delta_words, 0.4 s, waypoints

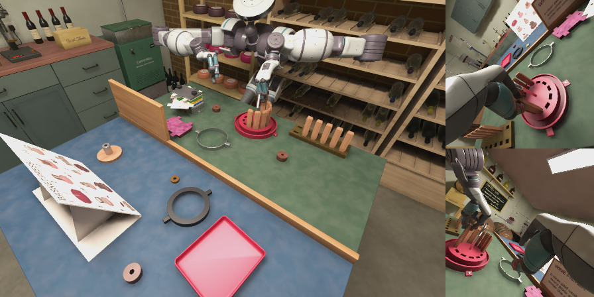R -34 465 1041, 23 70 -67, 22 -71 -67, 24, tips 21 27 153, 22 89 154, 8 54 93. L 212 525 948, 17 96 -22, 50 10 86, 0, tips 22 -46 153, 24 -71 155, 9 -56 78. Base. Camera 660, 1 67 74, 100 -1 0

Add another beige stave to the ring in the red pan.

R close 1t500500500i500500500m500500500 L down 6t505467486i506533484m500501501 B500500500
